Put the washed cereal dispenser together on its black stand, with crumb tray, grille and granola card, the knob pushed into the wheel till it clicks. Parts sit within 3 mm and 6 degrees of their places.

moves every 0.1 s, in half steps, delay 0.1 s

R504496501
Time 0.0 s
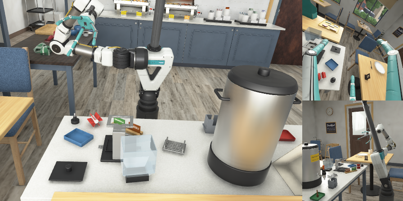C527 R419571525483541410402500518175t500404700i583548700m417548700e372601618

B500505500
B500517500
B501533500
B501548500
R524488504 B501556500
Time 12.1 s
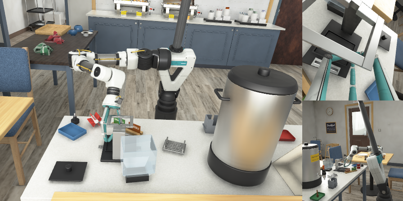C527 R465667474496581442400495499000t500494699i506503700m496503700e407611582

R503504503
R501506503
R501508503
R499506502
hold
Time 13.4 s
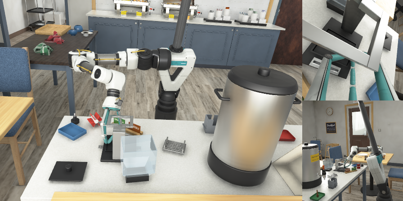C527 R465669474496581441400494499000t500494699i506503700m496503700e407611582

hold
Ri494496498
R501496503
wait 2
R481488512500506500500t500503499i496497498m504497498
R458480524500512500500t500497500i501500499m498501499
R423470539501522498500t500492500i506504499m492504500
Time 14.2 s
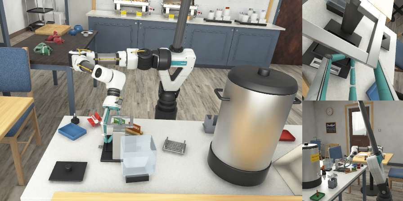C527 R464668474495580440400495501000t500494699i506503700m496503700e407610584

R398466549501528498500t500491500i508505500m491505500e488470583
R376464559501534496500e491468600
R366464564501538496500i503502500e494474604
R363470571502542494500
R366480576501544496500i499500500
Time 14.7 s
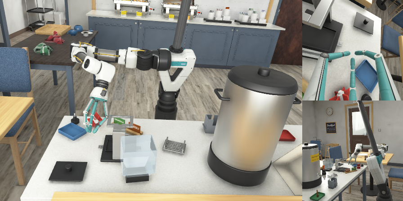C527 R441662485484580442402497522018t500484699i514507699m487508699e405603602

R370494576503542497500t500501500m501499500
R380500571501538496500
R404502558501530496500
R432504544501522498500
R461504527500514500500
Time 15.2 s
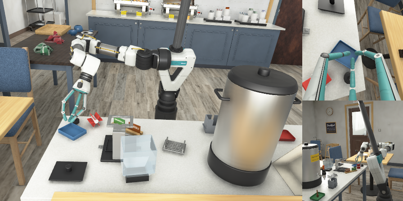C527 R413660501471581449413500549017t500485699i513507699m487507699e407597623

R480504514
R493498508
hold
hold
hold
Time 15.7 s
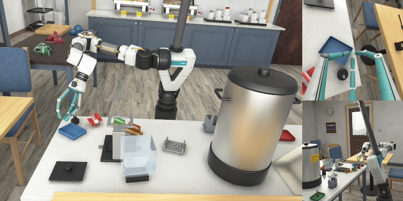C527 R407661504468581451416500554016t500485699i513507699m488507699e407596626

hold
R502508501e499510491
R501520498502502501500
R501528498
R499530497501502498500
R499528497
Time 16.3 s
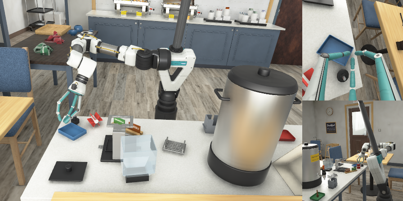C527 R407665504468582452417499555016t500485699i513507699m488507699e407597625

R499528496
R499530496
R499526496
R498518499
R500506500
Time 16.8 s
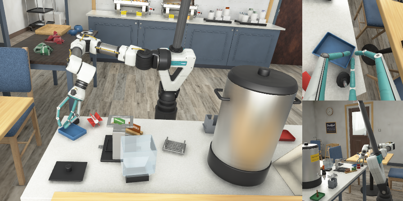C527 R406672503468582452417500555016t500485699i513507699m488507699e407597623

hold
hold
Rt500502500i498499500m502499500
Rt500504500i496498500m504498500
Rt500504500i496498500m504498500
Rt500504500i496498500m504498500
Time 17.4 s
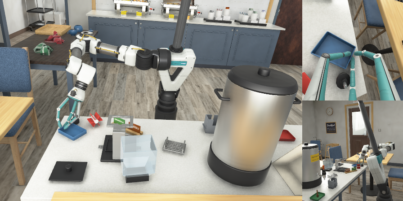C527 R406673502468582452417500555010t500488699i510506699m490506699e407597623

Rt500504500i496498500m504497500
Rt500504500i496498500m504497500
Rt500499500i496497500m505497500
Rt500507497i492495496m509495496
Rt500522490i475485486m525485486
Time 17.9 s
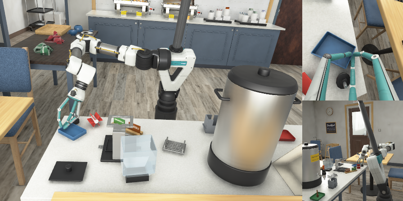C527 R406673502468582452417500555002t500490700i506504700m495503700e407597623

Rt500535483i460477474m540477473
Rt500537481i456474470m544474469
hold
hold
R504474501
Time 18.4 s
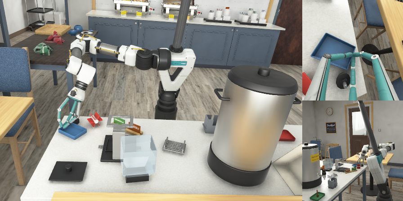C527 R406673502468582452417500555000t500494697i504503698m497503699e407597623

R510450497500496500500
R535436478500488500500e496510482
R565440459500478500500e493518459
R590450440500470500500
R603458436500466500500
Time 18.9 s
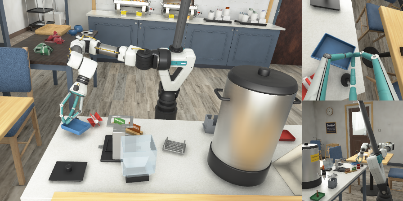C527 R413663498472582450412500548000t500494697i504503698m497503699e406598620

R608462438500464500500
R614468446500462500500
R619480455500458500500
R624494465498458499500
R622512466498462499500
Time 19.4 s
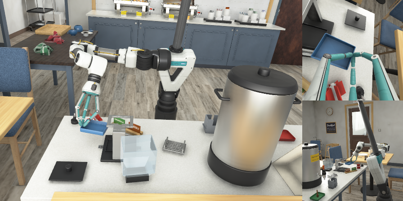C527 R438657485487582445402499522000t500494697i504503698m497503699e405602604

R617526460498466499500
R607536452500472500500
R594540448501476498500
R565532453
R538522462499492497500
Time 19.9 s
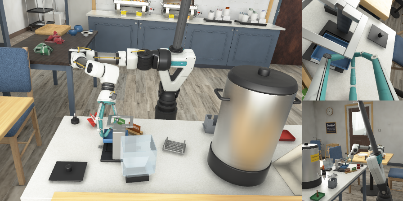C527 R462664474500582443400500499000t500494697i504503698m497503699e406608587

R516510478498496499500
R508502490
R503498497
hold
hold
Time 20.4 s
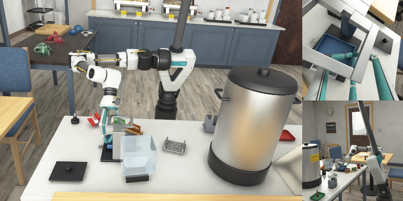C527 R465666470502582443400500496000t500494697i504503698m497503699e408611581

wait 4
R505500504500510500500
R506504506501518498500
R506506506501516498500
R503506503
R503506503
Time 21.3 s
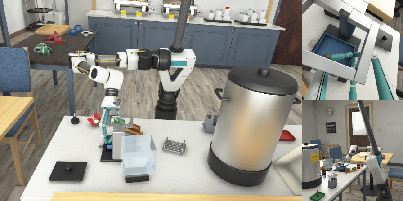C527 R465667470499582443400501504000t500494697i504503698m497503699e408612579

hold
R503504503
R501506503
R501508503
R499506502
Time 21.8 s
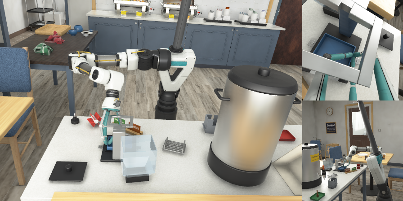C527 R465669470498582443400501505000t500494697i504503698m497503699e408612579

hold
hold
R502500501
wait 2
Rt500492500i509505501m489504501
Rt500488500
